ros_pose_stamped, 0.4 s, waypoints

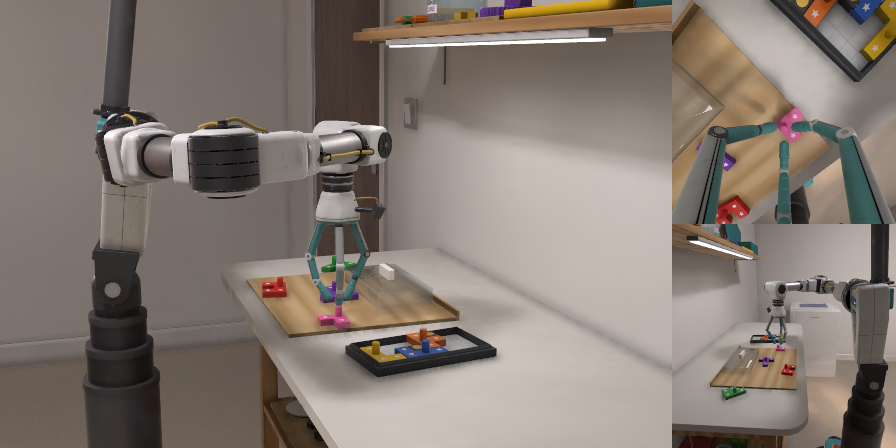R 437 -266 60, 0 0 -100, -91 -42 0, 26, tips 0 -19 199, 17 10 199, -17 10 199. Camera 202 -1790 506, 15 97 -19, 99 -15 -1
pose: {position: {x: 0.4371, y: -0.2656, z: 0.0602}, orientation: {x: -0.842, y: 0.539, z: -0.001, w: 0.001}}
gripper: {position: 0.0257}
thumb: {thumb_x: 0.0000, thumb_y: -0.0188, thumb_z: 0.1991}
index: {index_x: 0.0166, index_y: 0.0101, index_z: 0.1994}
middle: {middle_x: -0.0167, middle_y: 0.0100, middle_z: 0.1993}

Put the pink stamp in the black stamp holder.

pose: {position: {x: 0.4362, y: -0.2662, z: 0.0385}, orientation: {x: -0.842, y: 0.539, z: -0.001, w: 0.002}}
gripper: {position: 0.0136}
thumb: {thumb_x: 0.0000, thumb_y: -0.0163, thumb_z: 0.1991}
index: {index_x: 0.0140, index_y: 0.0076, index_z: 0.1992}
middle: {middle_x: -0.0141, middle_y: 0.0080, middle_z: 0.1992}
